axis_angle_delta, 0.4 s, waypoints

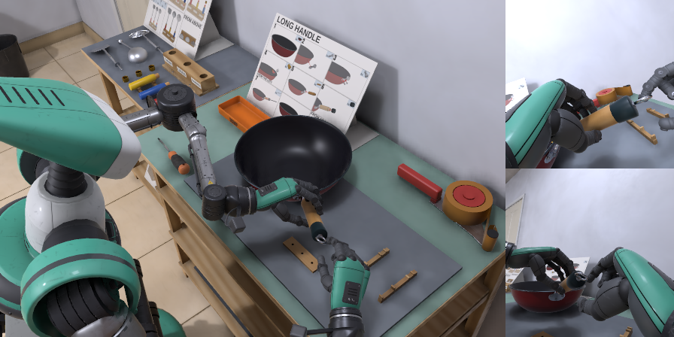R 563 -223 135, 10 94 -31, 54 21 81, 17, tips 15 24 124, 15 67 125, 7 44 74, -10 40 66, -22 39 60. L 581 -123 136, 63 -31 -71, -77 -12 -62, 24, tips 13 -23 125, 22 -61 125, 4 -64 125, -13 -65 121, -27 -61 109. Base. Camera 262 -768 952, 21 70 -68, 93 -36 -8

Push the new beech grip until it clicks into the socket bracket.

right position: -0.2 0.0 -0.4; rotation: -0.57 0.58 0.58 0.5; gripper: 1.5; thumb: 0.0 0.0 0.0; index: 0.0 0.0 0.0; middle: 0.0 0.0 0.0; ring: 0.0 0.0 0.0; little: 0.0 0.0 0.0
left position: 0.3 0.2 0.8; rotation: -0.47 -0.73 0.50 1.0; gripper: 0.9; thumb: 0.7 -4.3 -1.8; index: -0.2 1.7 -0.7; middle: 0.0 0.8 -0.4; ring: 0.0 0.4 -0.1; little: 0.0 0.0 0.0
base: 0.0 0.0 0.0
